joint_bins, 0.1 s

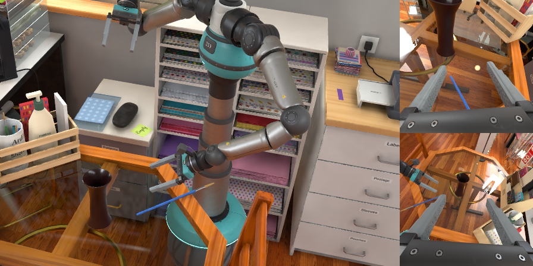R joints 29 45 2 140 -101 89 -2, 368 -115 480, 53 62 -58, 81 -57 14, 80. L joints 14 66 -60 104 -30 -3 -80, 397 186 149, 66 -52 -53, -46 -85 26, 80. Torso joints 369. Camera 1040 1256 1274, -48 -64 -60, -83 56 8

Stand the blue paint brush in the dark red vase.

129 128 128 128 128 128 128 255 114 125 130 141 127 99 124 255 127
